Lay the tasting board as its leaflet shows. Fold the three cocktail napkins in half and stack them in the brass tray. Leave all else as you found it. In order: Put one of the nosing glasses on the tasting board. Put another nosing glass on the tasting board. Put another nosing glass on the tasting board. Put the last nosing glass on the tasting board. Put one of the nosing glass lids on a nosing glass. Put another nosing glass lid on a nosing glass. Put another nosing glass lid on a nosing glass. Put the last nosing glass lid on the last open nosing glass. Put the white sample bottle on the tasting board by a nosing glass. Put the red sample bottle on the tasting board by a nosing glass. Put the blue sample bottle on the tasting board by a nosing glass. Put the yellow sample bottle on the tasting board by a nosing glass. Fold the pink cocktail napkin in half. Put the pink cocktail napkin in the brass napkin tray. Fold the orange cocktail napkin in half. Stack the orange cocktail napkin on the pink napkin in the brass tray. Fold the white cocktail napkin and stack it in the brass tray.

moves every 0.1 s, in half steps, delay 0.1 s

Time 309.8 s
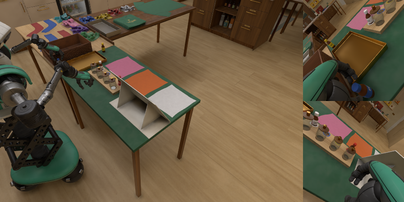C544 R397697494501600500575500566031t515524624i524569625m506570626r490541566l479539559e373653392 L309718608500600500411500455037t515479624i523427625m506427626r490460567l479461560e210698576

Lt500495500i500504500m500506500
hold
Lt500495500i500504500m500506500
Lt500496500i500504500m500506500
Lt500496500i500504500m500506500
Lt500496500i500504500m500506499
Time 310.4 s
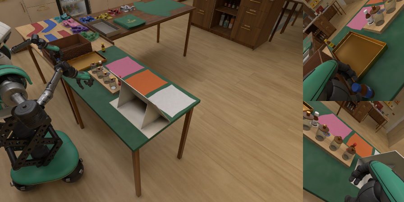C544 R397697494501600500575500566031t515524624i524569625m506570626r490541566l479539559e373653392 L309718608500600500411500455022t515472624i523433625m506436626r490460567l479461560e210698576

Lt500496500i500504500m500506499
Lt500496500i500504500m500506500
Lt500496500i500504500
Lt499500500i500504500m500499500
Li500505500
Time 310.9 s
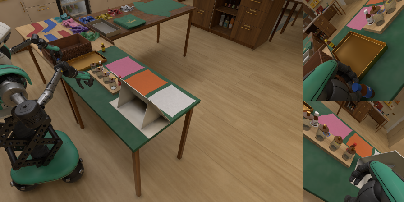C544 R397697494501600500575500566031t515524624i524569625m506570626r490541566l479539559e373653392 L309718608501600500411501455014t515470625i524439625m506442626r490460567l479461560e210698576

Lt500495499i500501500m500504499r500500499l500500499
Lt501488497i499502499m500507498r500500498l500500498
Lr500500497l501500497
Lt501488497i499504499r500500497
Li500505498m499506497r500500497l501499497
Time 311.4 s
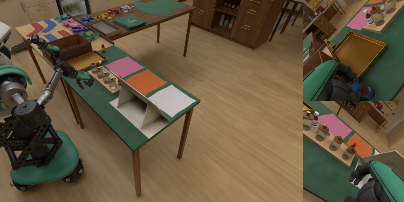C544 R397697494501600500575500566031t515524624i524569625m506570626r490541566l479539559e373653392 L309718608500600500411501455012t515468625i523439626m507442626r490460563l479461557e210698576

Lr500500497
Lt501488496i499505498r500500497l501500498
Lr500500497l500500498
L500496500l500500498
L500490500i499506498m500506498r500499497l500500498
